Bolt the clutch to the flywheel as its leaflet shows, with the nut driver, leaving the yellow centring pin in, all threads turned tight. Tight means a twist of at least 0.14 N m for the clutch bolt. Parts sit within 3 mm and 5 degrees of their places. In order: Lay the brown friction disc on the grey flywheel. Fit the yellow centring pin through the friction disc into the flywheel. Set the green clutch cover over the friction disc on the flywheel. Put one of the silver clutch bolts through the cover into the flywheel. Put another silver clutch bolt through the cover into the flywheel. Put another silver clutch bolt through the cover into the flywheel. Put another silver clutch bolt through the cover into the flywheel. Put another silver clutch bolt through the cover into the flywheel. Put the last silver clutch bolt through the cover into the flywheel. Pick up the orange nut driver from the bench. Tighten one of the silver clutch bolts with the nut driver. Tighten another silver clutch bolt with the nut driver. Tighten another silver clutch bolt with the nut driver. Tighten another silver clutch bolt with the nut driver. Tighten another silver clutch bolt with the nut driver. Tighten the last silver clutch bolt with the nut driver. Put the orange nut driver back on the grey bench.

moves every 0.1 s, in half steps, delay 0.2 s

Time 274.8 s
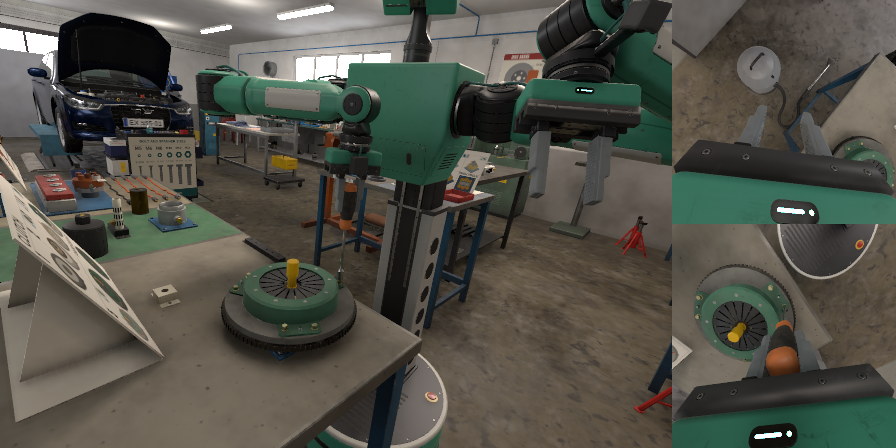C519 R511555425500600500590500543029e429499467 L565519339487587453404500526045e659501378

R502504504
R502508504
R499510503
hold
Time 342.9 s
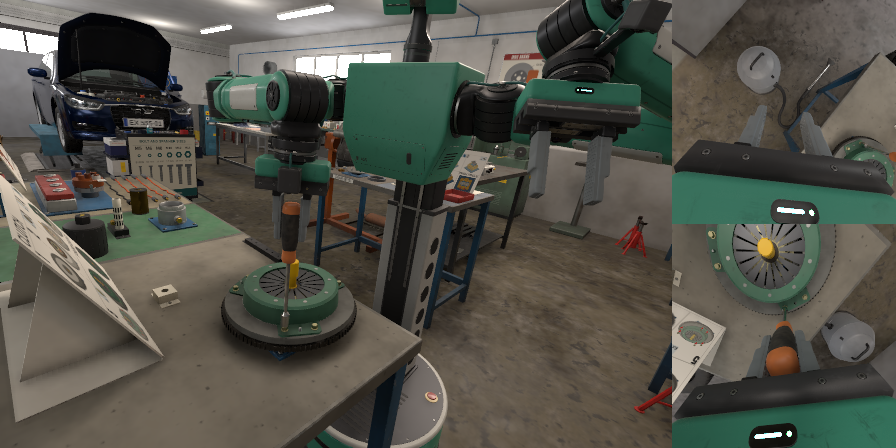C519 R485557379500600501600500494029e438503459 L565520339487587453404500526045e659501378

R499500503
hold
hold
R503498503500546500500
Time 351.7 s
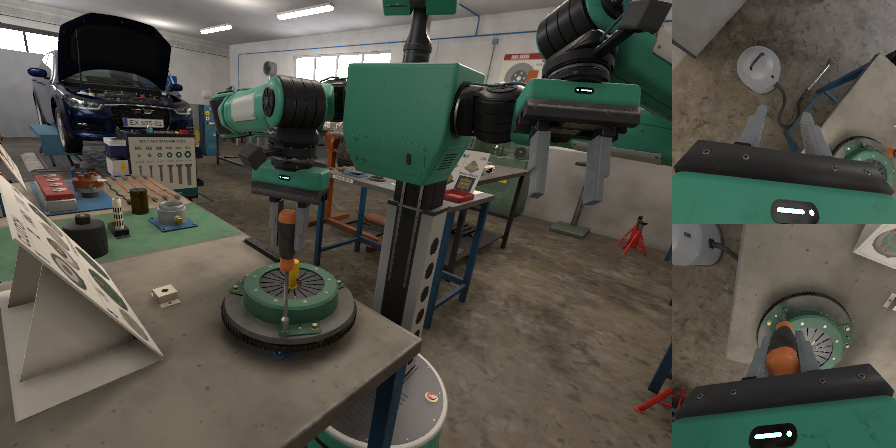C519 R484558376500600500413500549029e442511457 L565519339487587453404500526045e659501378

R495498509498608501500
R495498509498608501500e503522503
R498498510498608501500
R500498509498608501500
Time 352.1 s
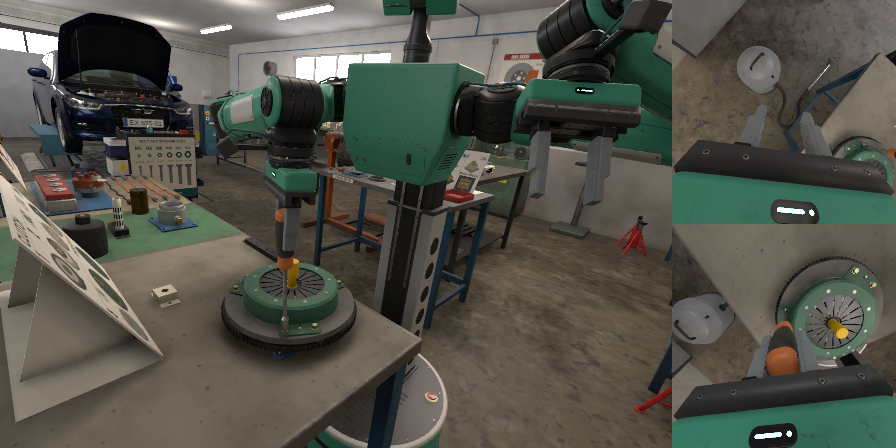C519 R483558377500600500486500599029e441514458 L565519339487587453404500526045e659501378

R500498509498608501500
R502496510498602501500
R501492506498564501500
R500488504
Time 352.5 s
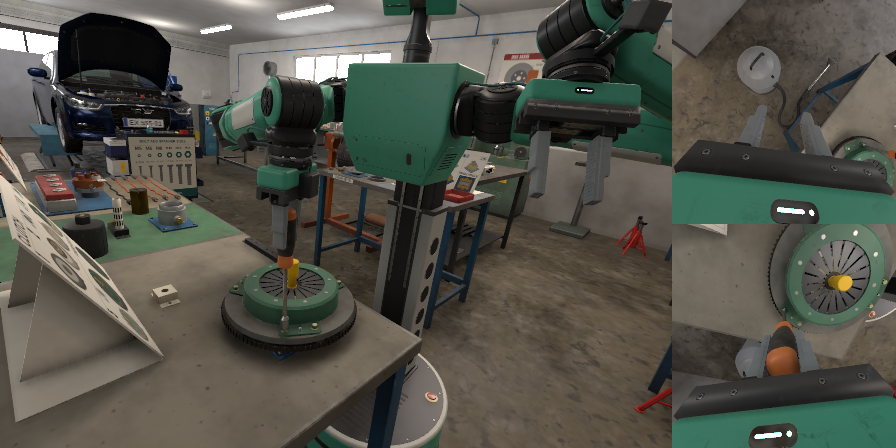C519 R483558378499600500553500585029e442518459 L565519339487587453404500526045e659501378

R500486504
R499488503500492500500
R498490501500456500500
R499494498500418500500
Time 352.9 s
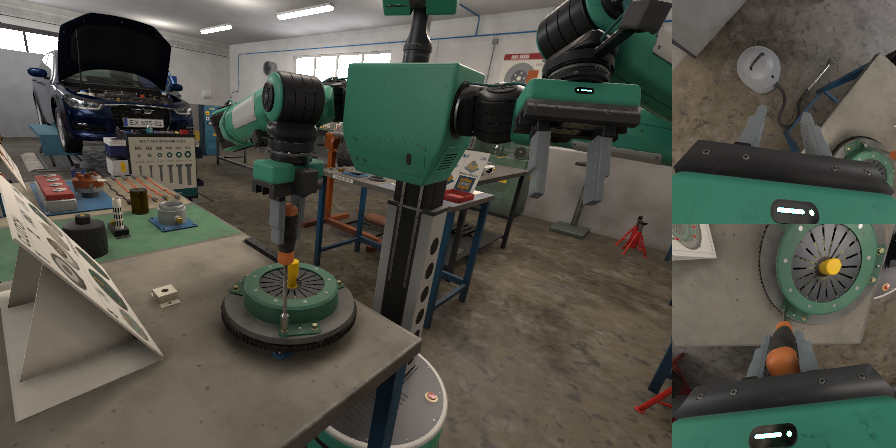C519 R483556378499600500555500583029e442518459 L565519339487587453404500526045e659501378

R498496496500400500500
R500498496500396500500
R503498497500396500500
R503498497500396500500
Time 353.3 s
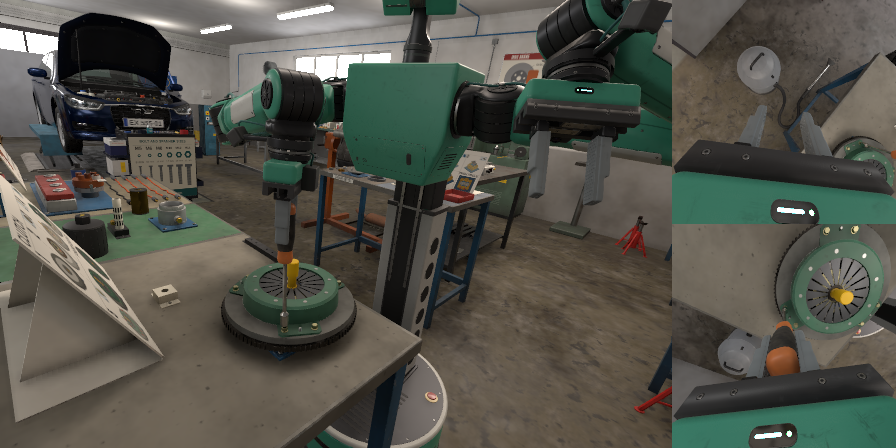C519 R483556377499600500484500599029e441514458 L565519339487587453404500526045e659501378

R504496498500396500500
R504496498500396500500
R506496499500398500500e506494495
R507498501500398500500
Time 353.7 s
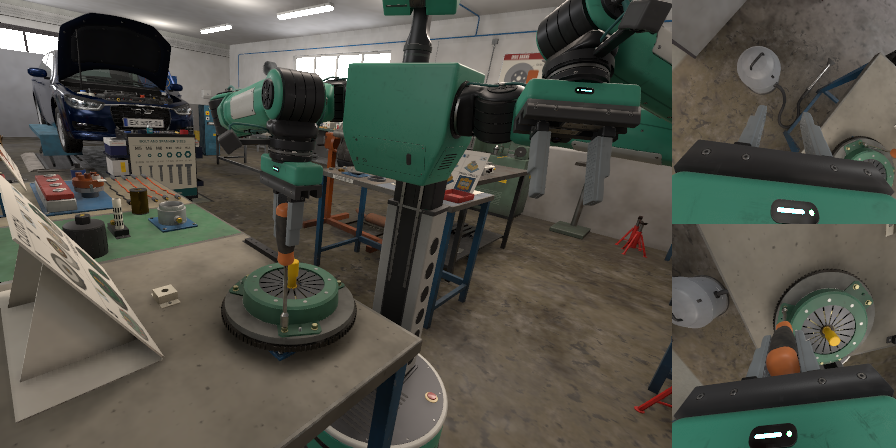C519 R484556376499600500425500566029e441510457 L565519339487587453404500526045e659501378

R505498502500396500500
R506498504502396499500
R506496504502396499500
R507496506500396500500
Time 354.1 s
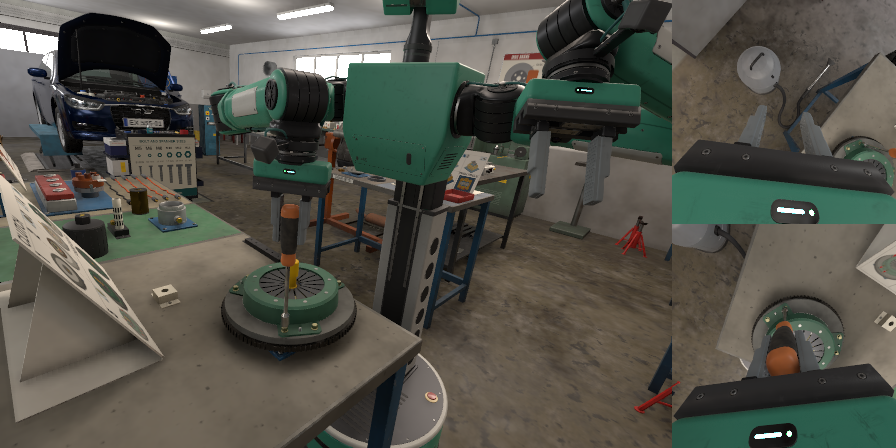C519 R485556375500600500400500495029e442508457 L565519339487587453404500526045e659501378

R506498508500396500500
R504498509500396500500
R502496510502396499500
R502496510502398499500
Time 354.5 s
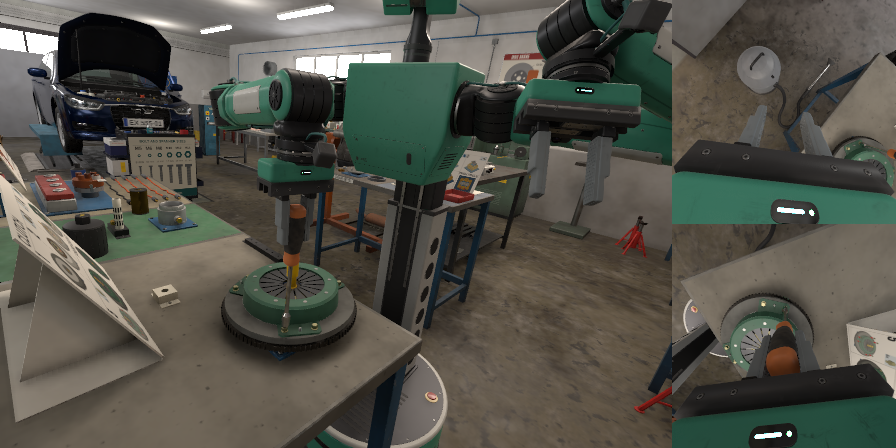C519 R487556376500600500434500425029e441506457 L565519339487587453404500526045e659501378

R502498510500398500500
R501498511500396500500e500504500
R498498510502394499500e499504503
R496498511502396499500
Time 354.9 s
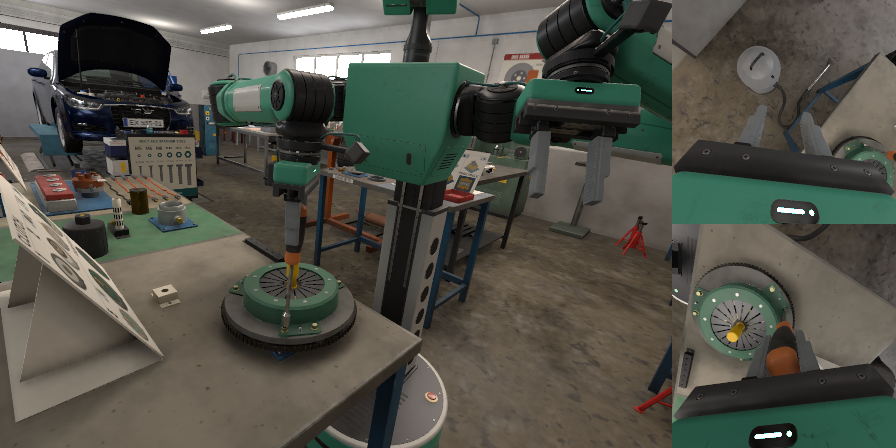C519 R487556378500600500505500400029e440505457 L565519339487587453404500526045e659501378

R495496509500396500500
R495496509500398500500
R494498507500396500500
R494498505500400500500
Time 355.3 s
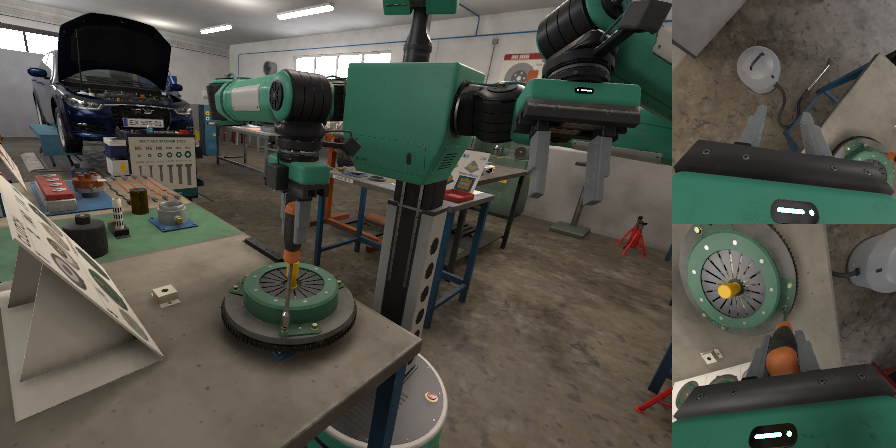C519 R486556379500600500574500433029e439503458 L565519339487587453404500526045e659501378

R494496505500418500500
R495496504500440500500
R497500503501466502500
R499504503
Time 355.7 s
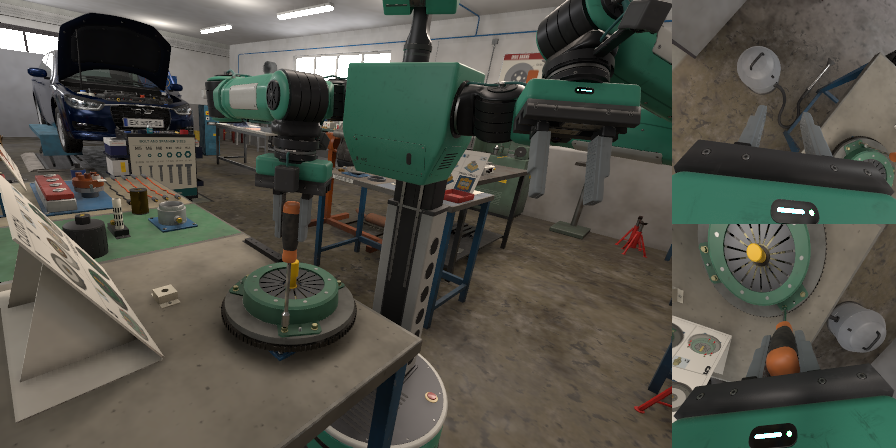C519 R485556379500600500599500488029e438502459 L565519339487587453404500526045e659501378

R501508502
R502510504
R500506504
hold
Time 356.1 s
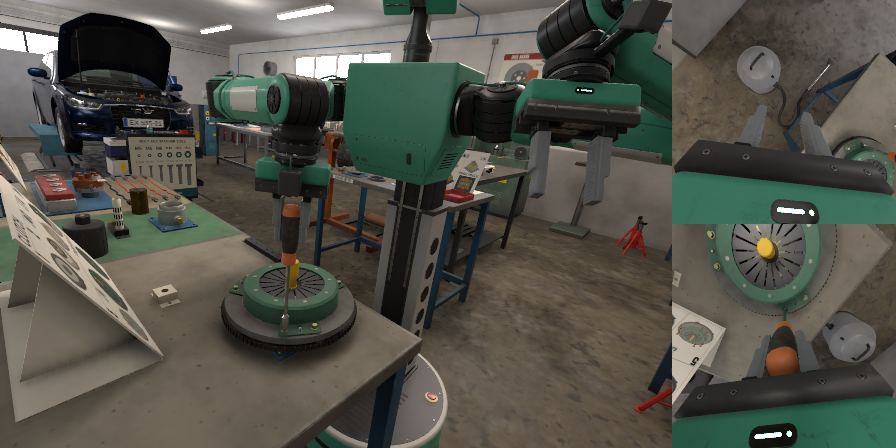C519 R485558379499600501600501494029e438503459 L565519339487587453404500526045e659501378

hold
R499496503500500500500
R499496503500508500500
R503496503500546500500
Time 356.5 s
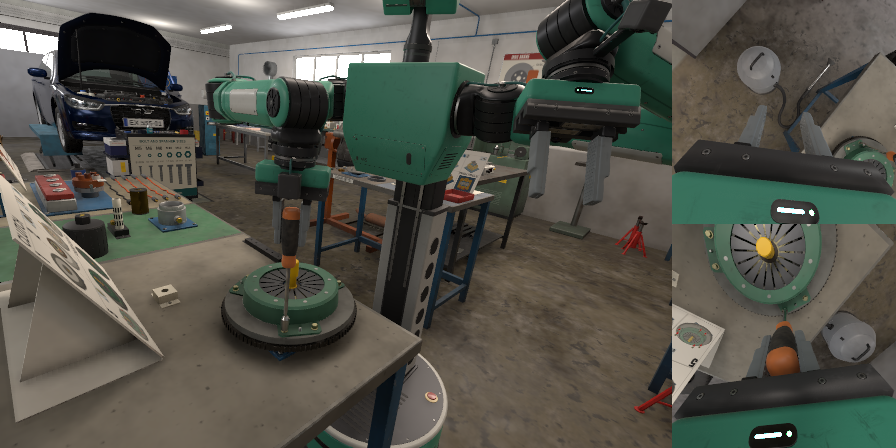C519 R485558379500600501600500493029e438503459 L565519339487587453404500526045e659501378

R506498504500586500500
R507498501498604501500
R507498501500608500500
R505498497499608498500e510514493
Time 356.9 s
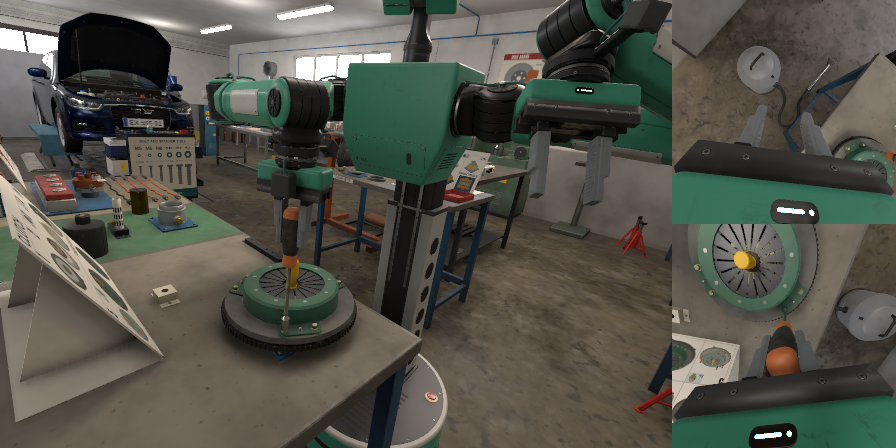C519 R486558379500600501582501443029e439504458 L565519339487587453404500526045e659501378

R504498498499608498500
R503498497497608499500
R503498497497608499500
R500498496497608499500
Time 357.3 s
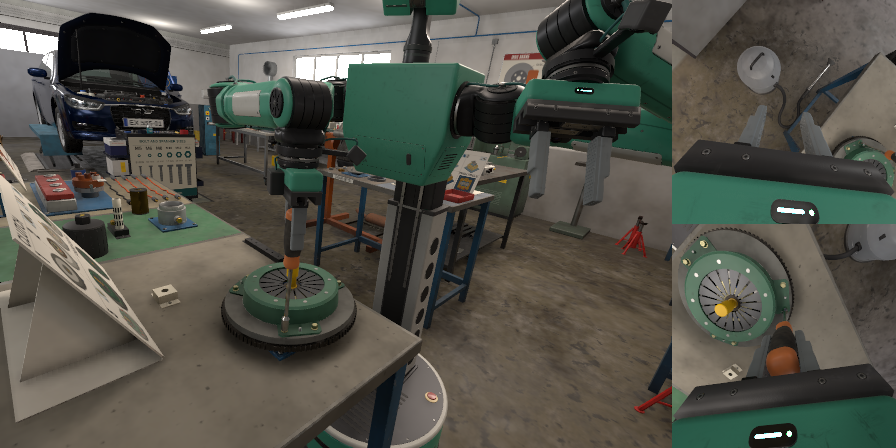C519 R487558378500600501515501401029e440506458 L565519339487587453404500526045e659501378

R500498496497608499500
R498498496497608499500e510516493
R497498497497608499500
R495498498497610499500
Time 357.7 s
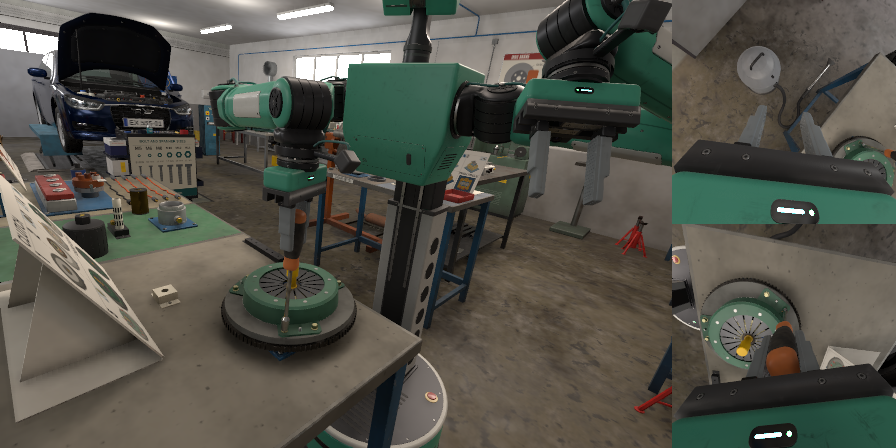C519 R487558376500600500439500421029e441508457 L565519339487587453404500526045e659501378

R493498499497608499500
R493498499497608499500
R494498501497610499500
R493498503498608501500
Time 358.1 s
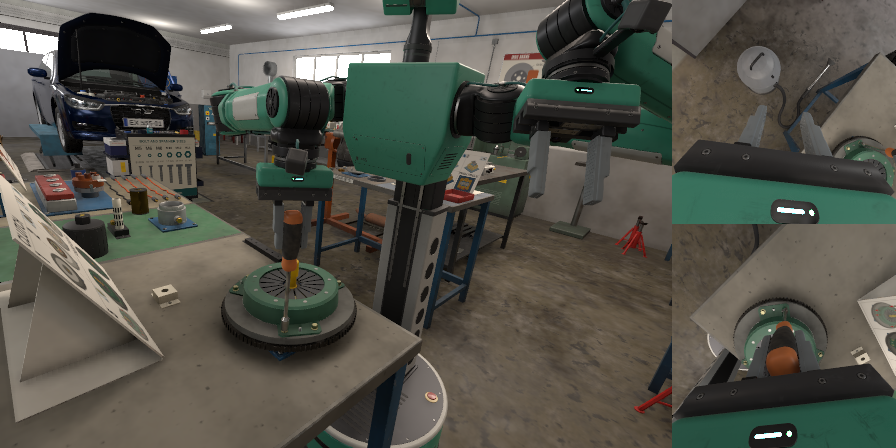C519 R485558375500600500400500501029e442510457 L565519339487587453404500526045e659501378

R494498505498608501500e504520500
R494498505497608499500
R494498507498608501500
R495498509498608501500
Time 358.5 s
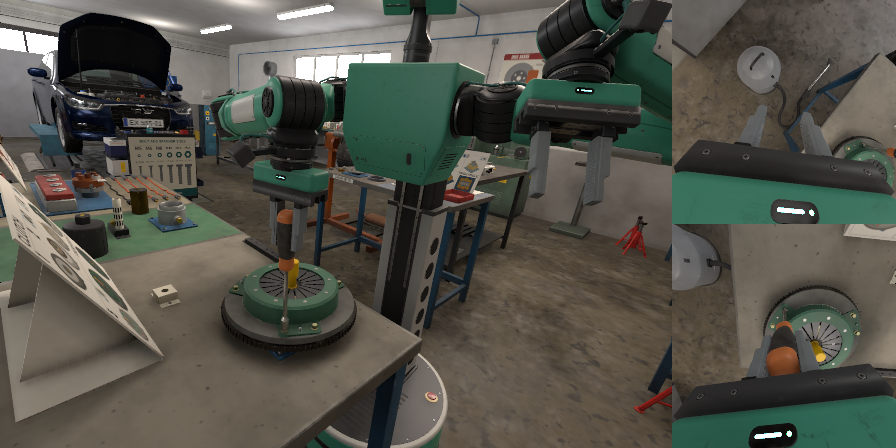C519 R484558376500600500425500567029e442513458 L565520339487587453404500526045e659501378

R496498511498606501500
R497498508498592501500
R499498507498576501500
R498498505498556501500
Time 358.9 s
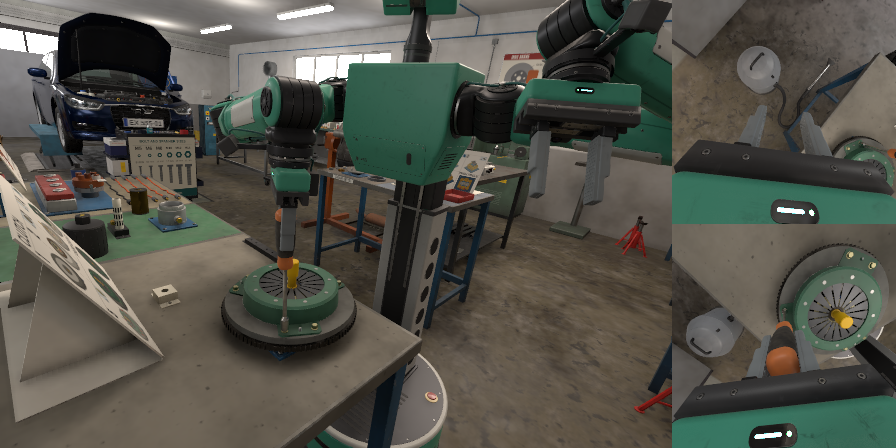C519 R483558377499600500497500600029e441516459 L565519339487587453404500526045e659501378

R498498505500540500500
R497498503500524500500
hold
hold
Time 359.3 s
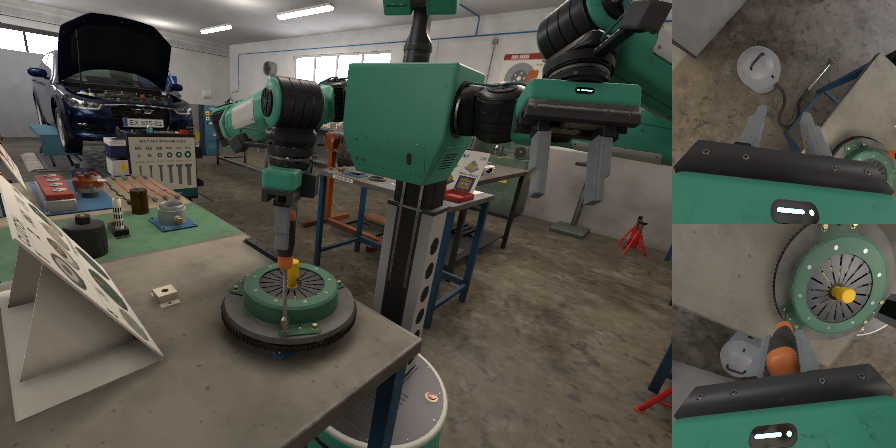C519 R483558377499600500520500598029e442517459 L565519339487587453404500526045e659501378

R499494503500500500500 L496498506502494504500
R499492503500498500500 L491498509506486508500
R499484503498498501500 L486498513510478513500
R500472504498498501500 L484498514512472516500
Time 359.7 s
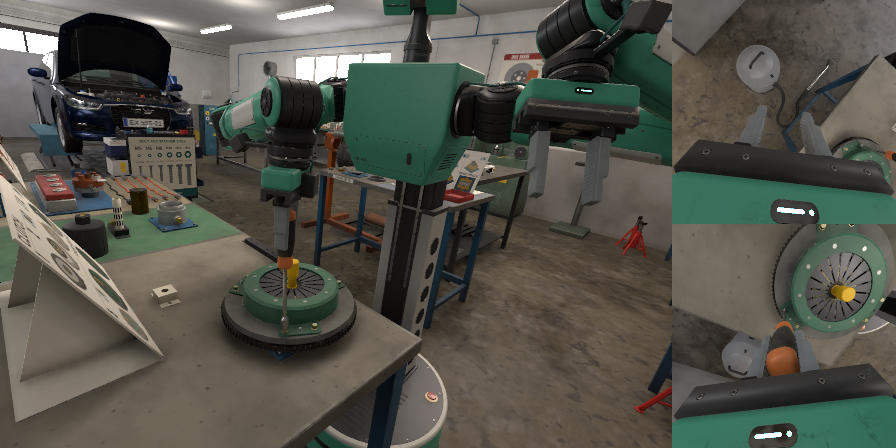C519 R483558377500600501519500598029e442517459 L564520339487588454402496522045e658501377

R500454504e499470494 L483498517512470516500
R502452504498496501500e497456493 L484500518515468517500
R502460504499482498500e496462495 L483500517515468517500
R501466502496466495500 L482500513514468516500
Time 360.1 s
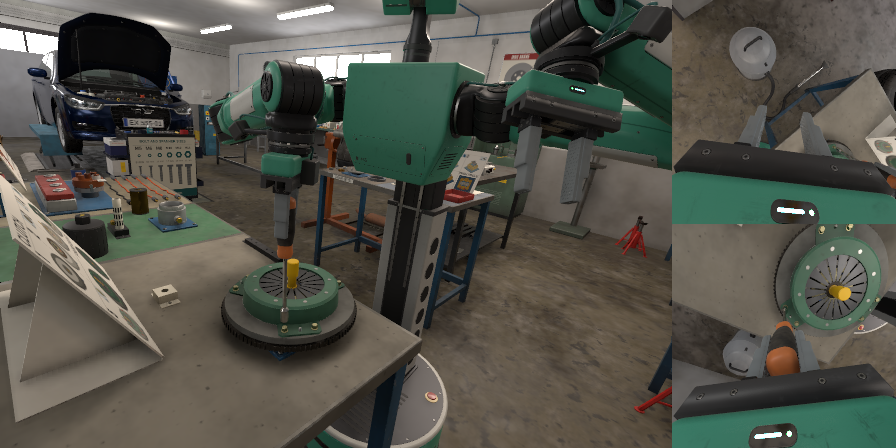C519 R483550378499600500516501599029e441511458 L560520342484591461402481495045e655503375

R498474501493450494500 L480500514516468515500
R497480503493438494500 L483500515516468515500
R498482505491440495500 L483500517515468513500
R500484504491446495500 L483500517515468513500
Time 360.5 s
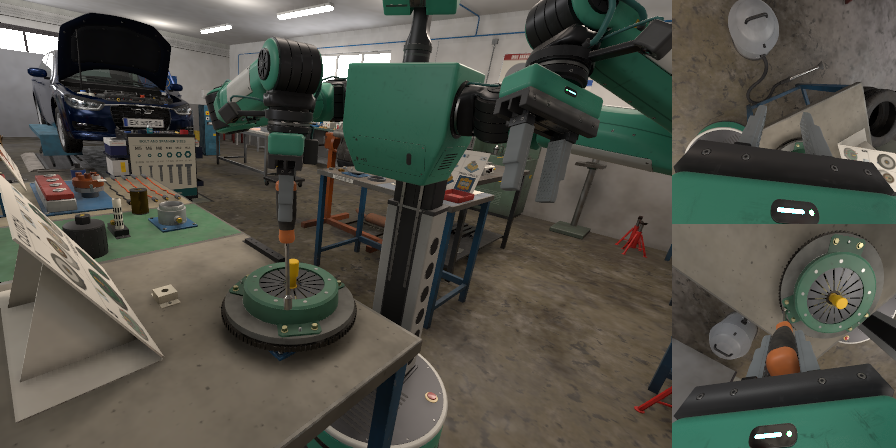C519 R483546377504600496482504598029e438508460 L556521344483593467408473472045e651505373

R497488503492452497500 L483498515515468513500
R495490504492454497500 L483500515517468512500
R494490505490454498500 L483500515516468510500
R493492508491454500500 L483500517516468510500
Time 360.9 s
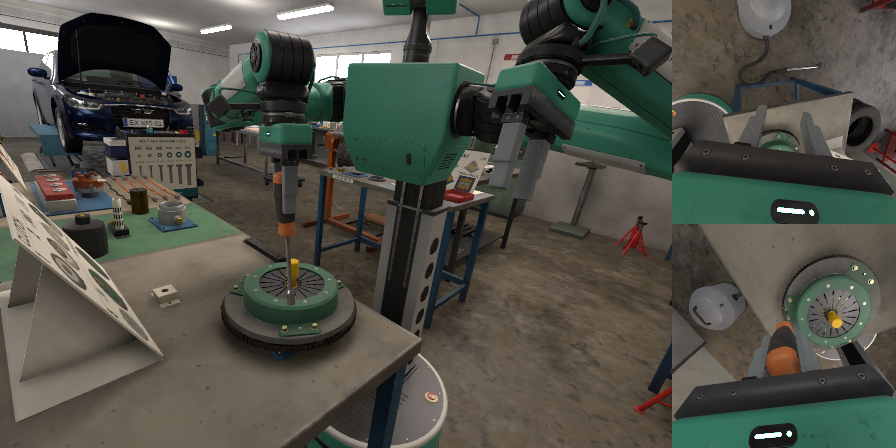C519 R482543377509599491443512581029e435507462 L552521347481595475423470444045e648507370

R494492511491454500500 L483498517516468510500
R497492512488454499500 L483498515516468510500
R499492512488454499500 L481498516516466510500
R499492512489454501500 L483500515517466508500
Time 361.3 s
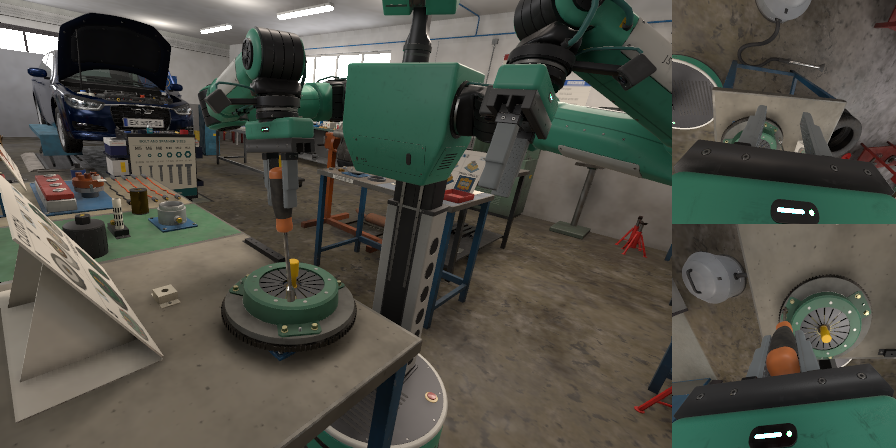C519 R481542379513598488421517559029e432507465 L549521349479596481439472426045e644509369

R503492512487450501500 L483500515519468507500
R506490513485446500500 L483500515517468508500
R509488514481436502500 L483498517516466506500
R511486515478426504500 L483498517518466505500
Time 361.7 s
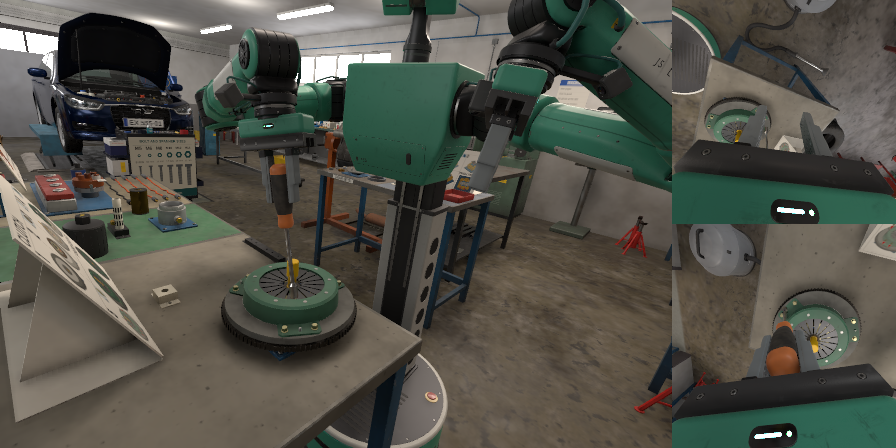C519 R482540381518597483404521518029e429508468 L545522352476597489464481409045e640511367

R512486516474418506500 L483498517518466505500
R512486516473416508500 L483500515518466505500
R516486515471416509500 L483500515518468505500
R516484515469416510500 L483500515520468504500
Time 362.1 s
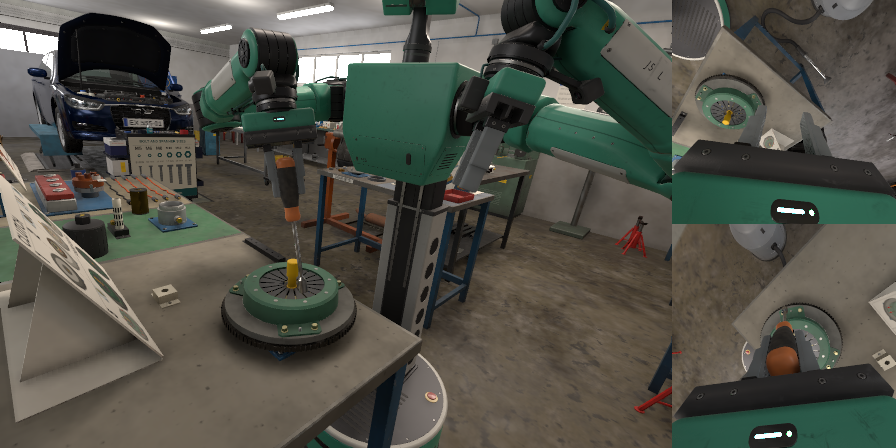C519 R484538383524595478408515463029e426509472 L541522355475597495486492401045e637512366

R516484515466416512500 L483498517519466502500
R514486516464418512500 L483498517518466501500
R514486516464420512500 L482498517519468502500
R516486515463420515500 L481500516519468502500
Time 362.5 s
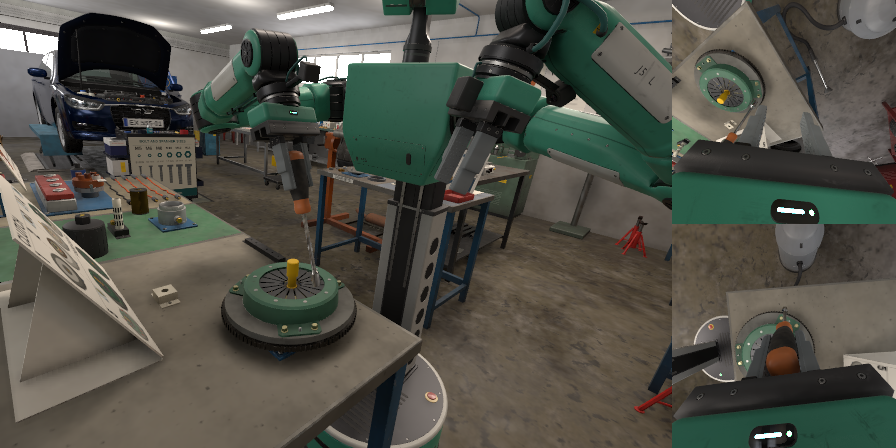C519 R488535386532591472448492415029e423511476 L538522357473596503512506401045e634514365

R517486514459420517500 L483500515520468500500
R517488514457424518500 L483498515520468500500
R517488514456424520500 L483498515520466500500
R516488515457426522500 L483498517519466498500
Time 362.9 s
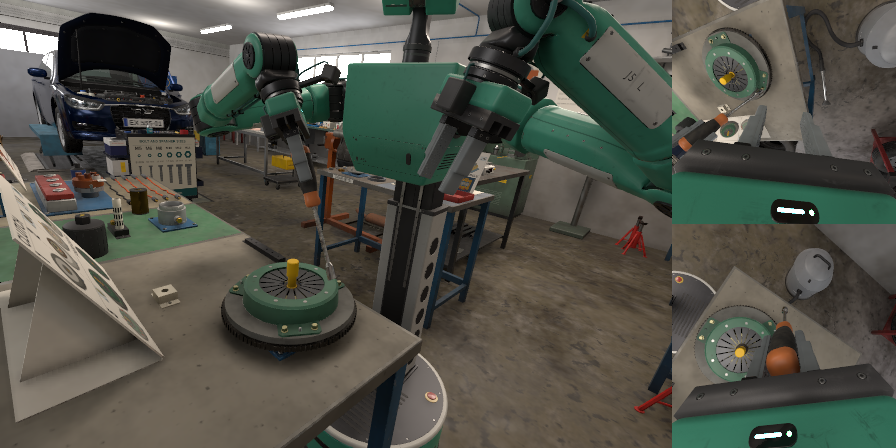C519 R491533388539586466506461408029e421514479 L534522360471595511535521409045e630515364

R516490515458434519500 L483498515519468498500
R515492513462442518500 L483498515519468498500
R510494508473458513500 L483500515521468497500
R505494506484476508500 L483500515520468495500
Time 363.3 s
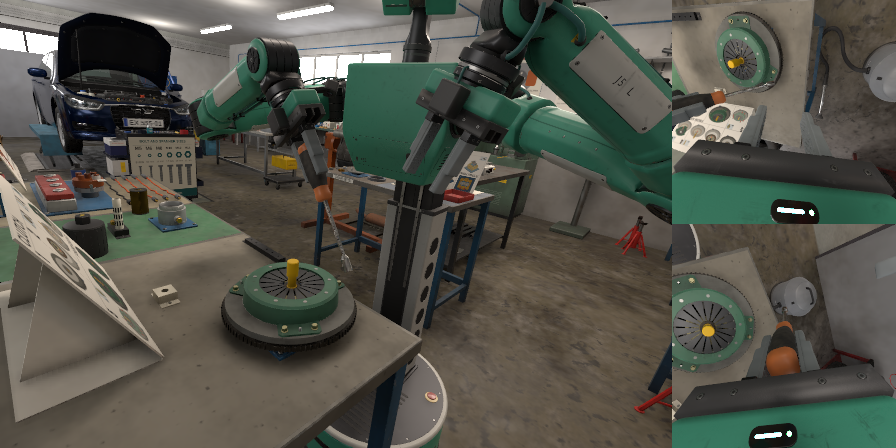C519 R495531390544581461553441439029e419516482 L530522362469593517557533425045e628517363

R503496505493490503500 L483498515520468495500
L483496517520468495500
L483498517522468494500e488500497
R500498504500500500500 L483498515522470494500
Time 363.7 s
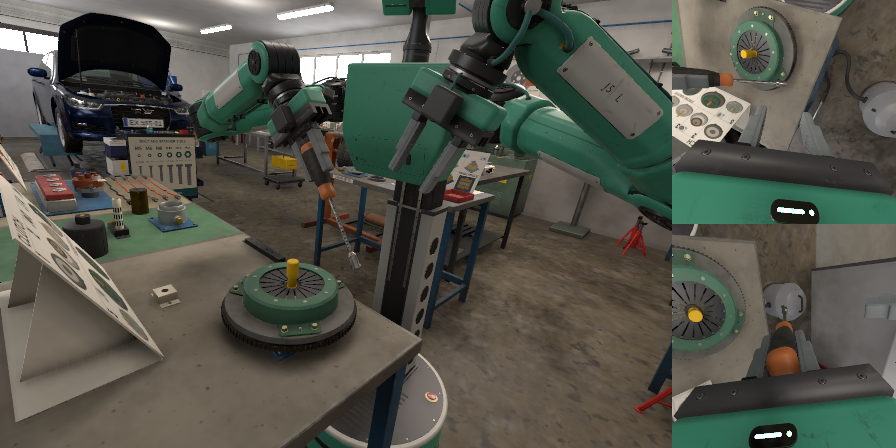C519 R496531391546579460562439450029e419517483 L526522365467591524574540447045e625518362

L483498515521470493500
R499498503 L483498517521470493500
L482498517521470493500
L483498515521470493500
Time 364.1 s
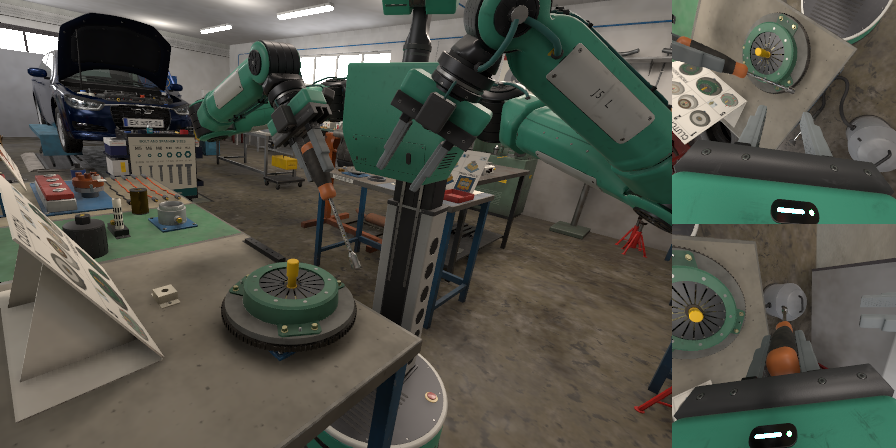C519 R496531391546580461562440450029e419516483 L522523368466589531586543472045e623518362

L483498515522470490500
L483498515522470490500
L483498515522470490500
L483498517522470490500
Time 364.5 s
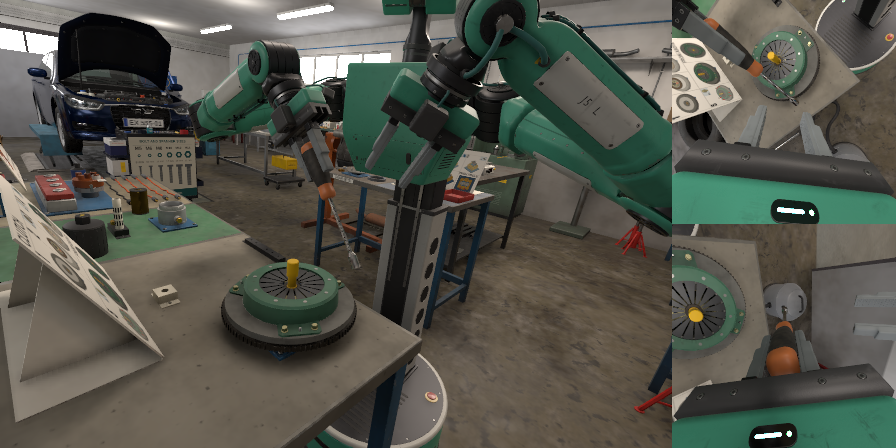C519 R496531391546580461562440450029e419516483 L518523370464585538592538503045e620519361

L483498517523472487500
L483498515523472487500
L483498515523472487500
L483498515523472487500
